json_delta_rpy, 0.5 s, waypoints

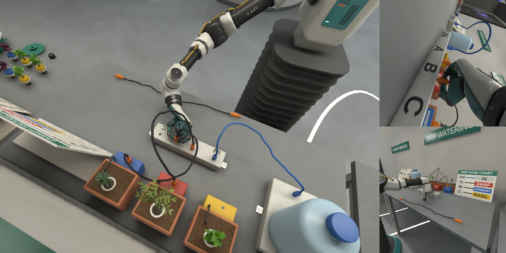R 554 -455 58, 92 -12 -38, 17 98 8, 1, tips 15 36 105, 18 59 108, 6 45 63, -10 43 56, -22 42 51. Base. Camera 878 -366 681, -55 -7 -83, -26 96 9

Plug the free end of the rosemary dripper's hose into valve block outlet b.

{"arm": {"position": {"x": -3.5, "y": -2.8, "z": -14.0}, "rotation": {"roll": 2.4, "pitch": -0.1, "yaw": -0.1}, "grip": 0.00, "thumb": {"thumb_x": 6.4, "thumb_y": 26.6, "thumb_z": -19.4}, "index": {"index_x": 6.2, "index_y": -27.7, "index_z": -21.0}, "middle": {"middle_x": 0.0, "middle_y": 0.0, "middle_z": 0.1}, "ring": {"ring_x": -0.2, "ring_y": -0.6, "ring_z": -0.6}, "little": {"little_x": 0.6, "little_y": -0.8, "little_z": 0.8}}, "base": {"forward": 0.0, "left": 0.1, "turn_left": 0.0}}
